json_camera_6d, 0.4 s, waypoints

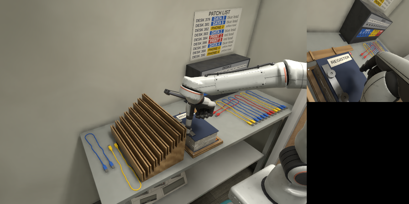R 203 101 895, 2 85 53, 55 -45 70, 98, tips 22 -14 176, 22 148 176, 9 62 108, -14 57 93, -31 55 85. Base. Camera 705, -1 -85 -53
{"arm": {"position": [0.203, 0.101, 0.895], "rotation": [-0.838, -0.272, 0.474, 0.546, -0.454, 0.704], "gripper": 0.098, "thumb": [0.022, -0.014, 0.176], "index": [0.022, 0.148, 0.176], "middle": [0.009, 0.062, 0.108], "ring": [-0.014, 0.057, 0.093], "little": [-0.031, 0.055, 0.085]}, "base": [0.000, 0.000, 0.000]}

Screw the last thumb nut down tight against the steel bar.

{"arm": {"position": [0.198, 0.103, 0.894], "rotation": [-0.838, -0.272, 0.473, 0.546, -0.454, 0.704], "gripper": 0.087, "thumb": [0.021, -0.006, 0.177], "index": [0.021, 0.140, 0.178], "middle": [0.009, 0.061, 0.106], "ring": [-0.014, 0.057, 0.093], "little": [-0.030, 0.055, 0.084]}, "base": [0.000, 0.000, 0.000]}
